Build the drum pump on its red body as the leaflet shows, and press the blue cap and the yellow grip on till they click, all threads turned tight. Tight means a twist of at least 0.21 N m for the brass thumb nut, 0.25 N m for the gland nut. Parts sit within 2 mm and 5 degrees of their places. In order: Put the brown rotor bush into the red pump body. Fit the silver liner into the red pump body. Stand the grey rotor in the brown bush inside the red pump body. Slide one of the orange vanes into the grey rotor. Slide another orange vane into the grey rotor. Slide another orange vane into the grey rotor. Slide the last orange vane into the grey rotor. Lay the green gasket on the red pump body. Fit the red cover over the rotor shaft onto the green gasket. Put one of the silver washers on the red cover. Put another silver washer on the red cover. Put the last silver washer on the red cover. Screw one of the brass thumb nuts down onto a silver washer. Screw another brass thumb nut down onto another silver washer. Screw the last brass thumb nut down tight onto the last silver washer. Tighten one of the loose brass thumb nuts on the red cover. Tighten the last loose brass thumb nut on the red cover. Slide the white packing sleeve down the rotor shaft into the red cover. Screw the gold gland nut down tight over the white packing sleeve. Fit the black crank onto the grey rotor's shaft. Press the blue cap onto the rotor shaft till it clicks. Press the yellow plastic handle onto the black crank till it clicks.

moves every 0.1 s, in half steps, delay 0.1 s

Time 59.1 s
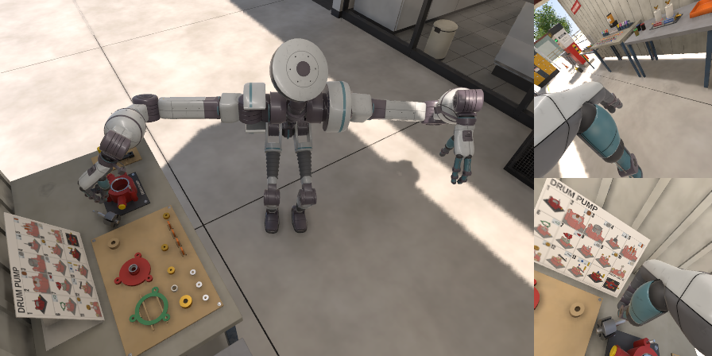C548 R338760457496600497408496462000t518552653i525564655m509554589e358745579 L674742479500600499499501600119t521514652i530370654m506370654e703763586

Rt503501499i501500500m500500496
R500500500t502501499i501501500
Rt501492501i500513503m500499506
Rt500473504i499536504m498505534
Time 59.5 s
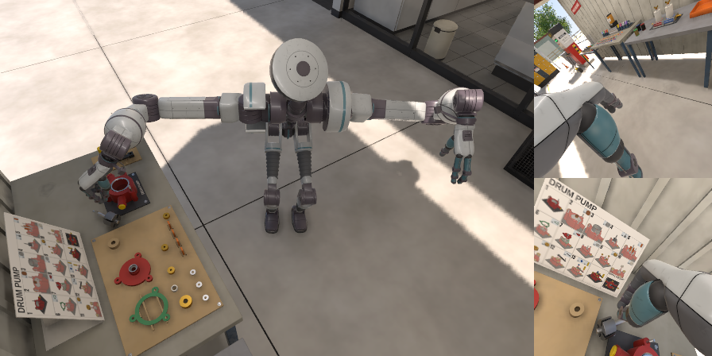C548 R338760457496600497408496462000t519549653i526565655m509554585e358745579 L674742479500600499499501600119t521514652i530370654m506370654e703763586

Rt501452503i504548502m498532561
Rt502453500i506546497m500572560
Rt502459495i507527496m502563536
Rt501477495i505515497m502540510
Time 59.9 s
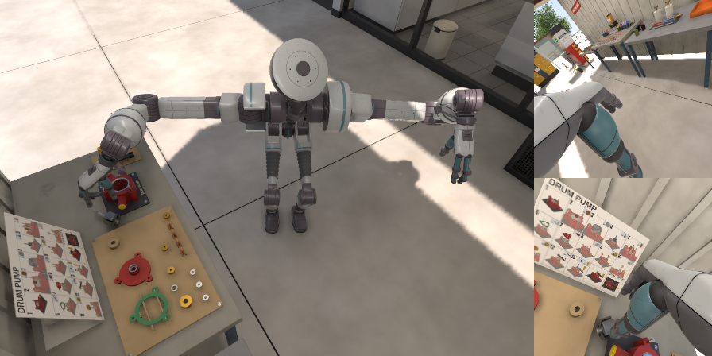C548 R338760457496600497408496462068t520508657i529611658m507581645e358745579 L674742479500600499499501600119t521514652i530370654m506370654e703763586

Ri503512497m501519500
Rm500512500
R498504502498498498500t500503501i501501500m500496500
R491512505493488493500t500507502i500495500m500489500
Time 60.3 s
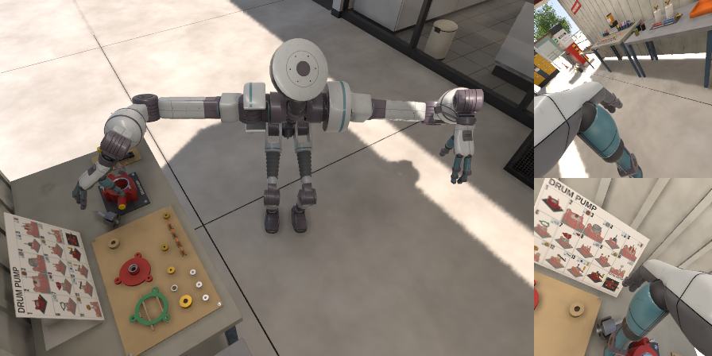C548 R338760457496600497408496462119t521486652i533628654m509627655e358745579 L674742479500600499499501600119t521514652i530370654m506370654e703763586

R484520512486480486500t500511501i500491500
R479524515483476483500t500511501i500490500m500492500
R480526513481474483500t500511500i500490500m500492500
R482526511481474483500t500510500i500490500m500495500
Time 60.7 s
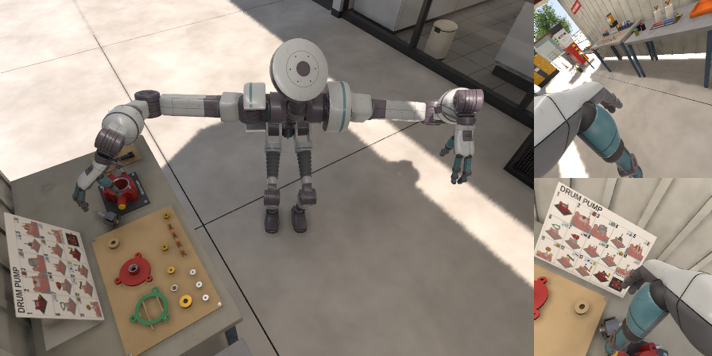C548 R335764459506599490413500451101t522496653i533618655m509616655e358746589 L674742479500600499499501600119t521514652i530370654m506370654e703763586

R480528511483476483500t500510500i500496500m500495500
R480530511483476481500t500504500i500497500m500496500
R482532511481476481500t500503500i500497500
R482532511481476483500t500504500
